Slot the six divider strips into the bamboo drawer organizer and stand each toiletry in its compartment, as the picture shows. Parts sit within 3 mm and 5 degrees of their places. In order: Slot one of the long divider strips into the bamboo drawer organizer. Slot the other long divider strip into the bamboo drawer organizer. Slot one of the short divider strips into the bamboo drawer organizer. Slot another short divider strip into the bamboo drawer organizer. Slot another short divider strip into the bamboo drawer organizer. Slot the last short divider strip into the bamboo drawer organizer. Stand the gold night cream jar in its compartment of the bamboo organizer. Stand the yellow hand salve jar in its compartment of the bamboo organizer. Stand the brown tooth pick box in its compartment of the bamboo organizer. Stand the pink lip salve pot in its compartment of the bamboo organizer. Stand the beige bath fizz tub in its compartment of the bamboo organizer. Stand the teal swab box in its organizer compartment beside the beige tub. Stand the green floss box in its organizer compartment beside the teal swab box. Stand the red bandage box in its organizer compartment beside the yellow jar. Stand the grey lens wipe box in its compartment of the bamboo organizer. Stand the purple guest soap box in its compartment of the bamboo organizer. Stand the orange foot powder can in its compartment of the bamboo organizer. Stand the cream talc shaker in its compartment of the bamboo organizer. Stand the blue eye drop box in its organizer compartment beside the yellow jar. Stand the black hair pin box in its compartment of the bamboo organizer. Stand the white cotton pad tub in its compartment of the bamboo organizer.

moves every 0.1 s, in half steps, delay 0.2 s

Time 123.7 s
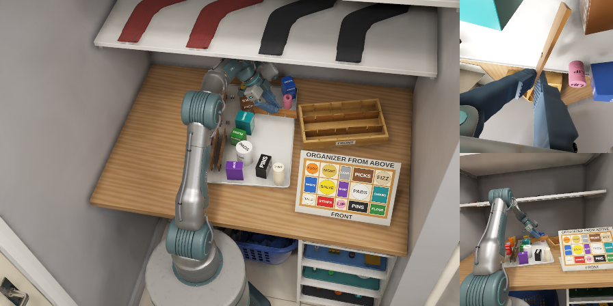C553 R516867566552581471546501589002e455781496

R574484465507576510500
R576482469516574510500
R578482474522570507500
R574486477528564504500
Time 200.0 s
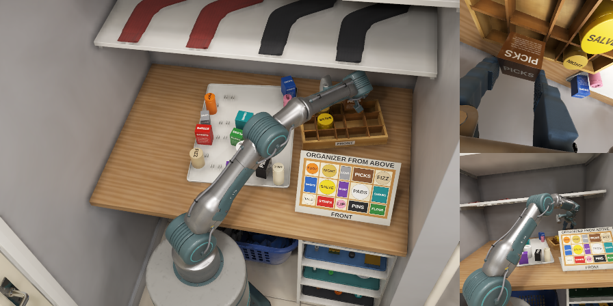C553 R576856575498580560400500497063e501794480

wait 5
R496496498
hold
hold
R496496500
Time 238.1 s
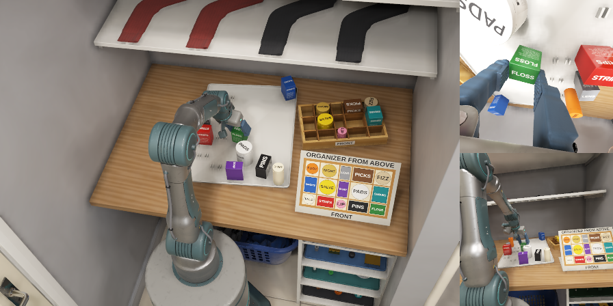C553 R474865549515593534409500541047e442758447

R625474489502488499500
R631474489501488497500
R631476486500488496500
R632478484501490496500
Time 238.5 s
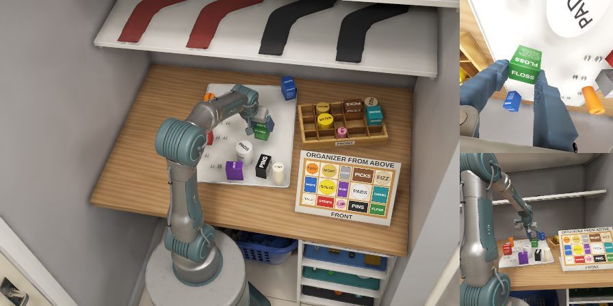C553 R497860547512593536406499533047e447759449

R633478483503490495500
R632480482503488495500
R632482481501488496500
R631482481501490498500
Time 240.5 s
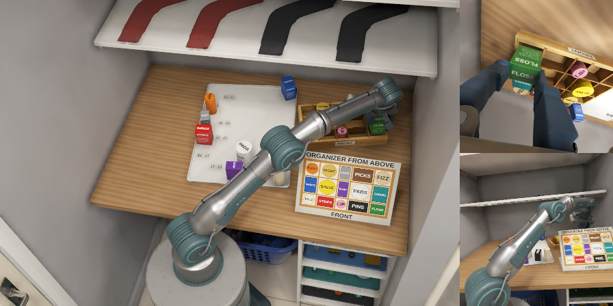C553 R596858544500593537400501498047e512803474

R496504498
R496510498
R496518498
R496524498
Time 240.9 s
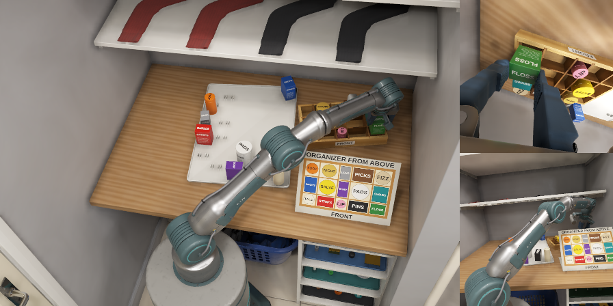C553 R596859544499593538400500498047e513803474

R496530498
R498530498
R498526498
R498520498
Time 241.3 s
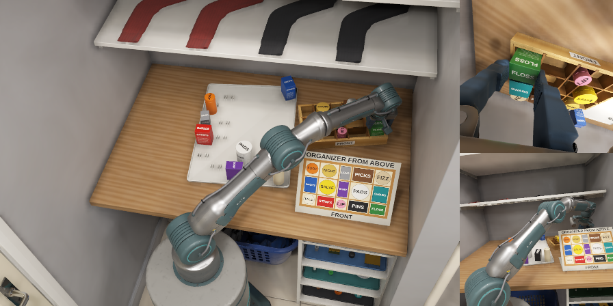C553 R596865544499593538400500498047e512802474

R496512498
R496506498
hold
hold
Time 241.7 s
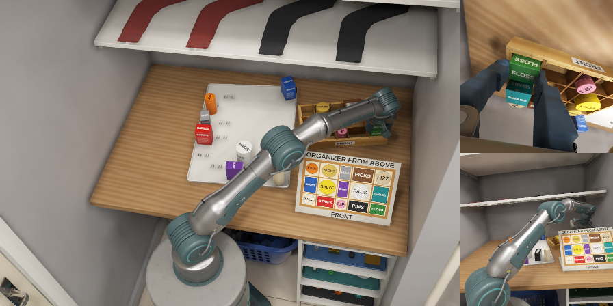C553 R596870544499593538400500498047e513803474

R498498498500498500510
R498498498500498500506
R498498498502500500500
hold
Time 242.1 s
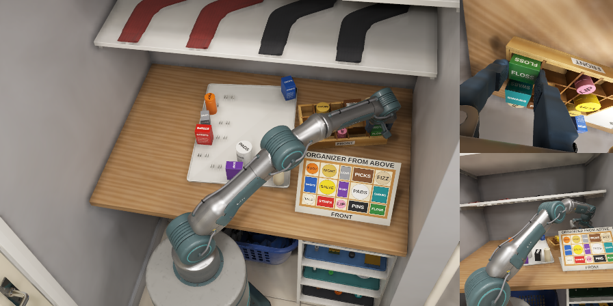C553 R596870544499593538400501497056e513803474

R496494500
R494492500
R492482500
R494470498
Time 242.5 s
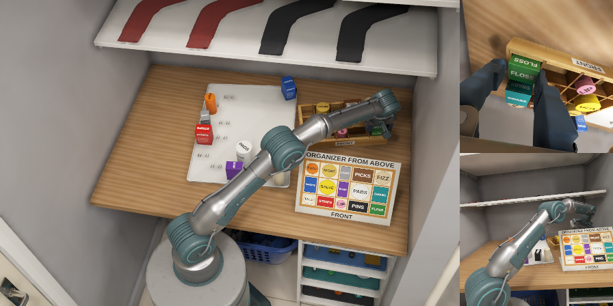C553 R596870544499592538400500497053e513803474

R488466498500500500514
R472474497
R444480496
R418484496500502500500
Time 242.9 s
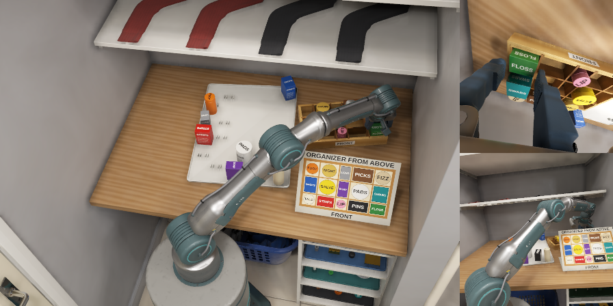C553 R594865544499592538400500497061e511801473

R394484497498504500500
R378486501498504500500
R370486502500504500500
R366488503500504500500
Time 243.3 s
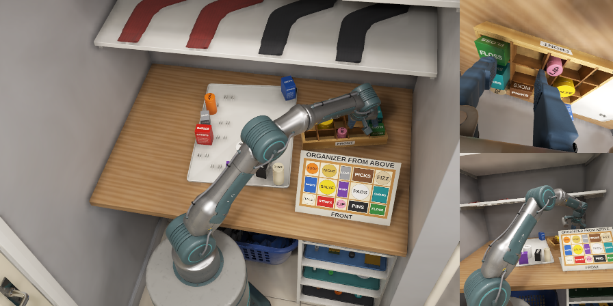C553 R576863544500593538400500499067e499786470

R364488505500504502500
R364488507500504502500
R364488508500504502500
R364488507498504502500
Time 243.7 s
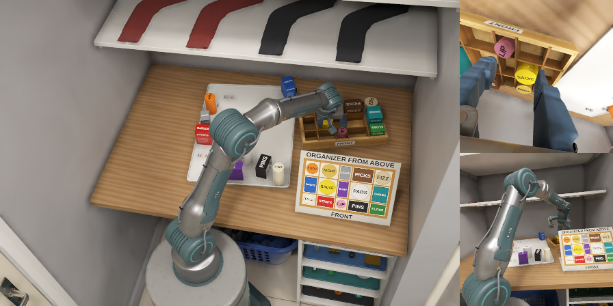C553 R549861545502592538400501502067e479771465

R364490508498504502500
R364490508500504500500
R364490507500504500500
R364488506500504502500
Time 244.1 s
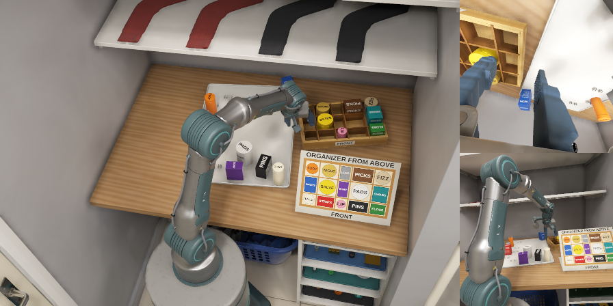C553 R521859547503593538400501506067e462763458

R364490509500504502500
R364490508500504502500
R364490507500504502500
R366490506
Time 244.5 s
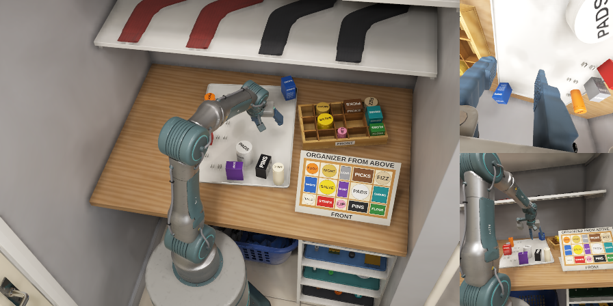C553 R493857549505592538400501510067e449759450

R366490508500502502500
R366490508500504502500
R368492507500504502500
R372492506500504502500
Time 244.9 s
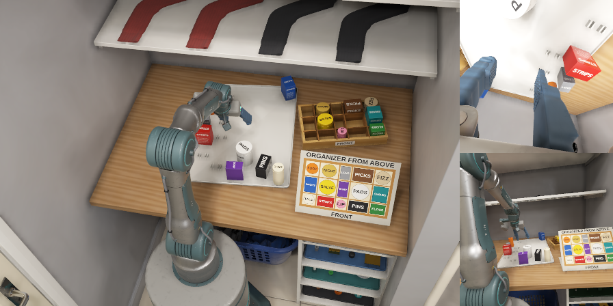C553 R465856551506592538401501513067e441758443

R392496504
R420500503
R452508501500500502500
R478518501
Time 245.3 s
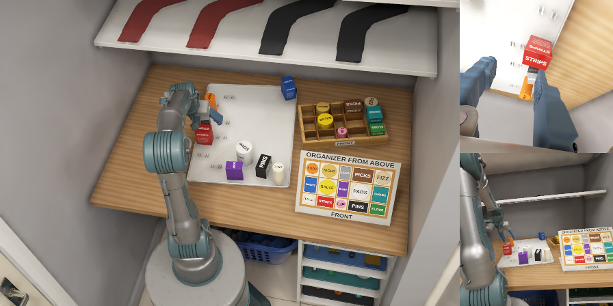C553 R440855552507592538401501515067e438757441

R496518499
R502510498
R502500498500500502500
hold
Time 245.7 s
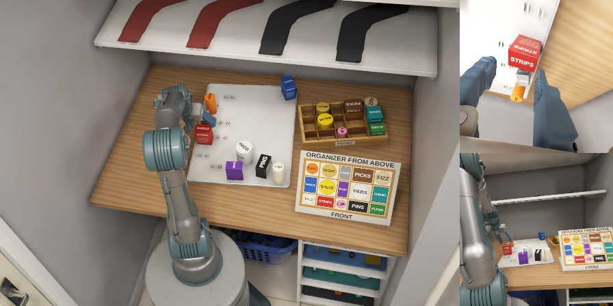C553 R436859552506592538401501515067e437758443

hold
R500506500
R500518500
R500530500
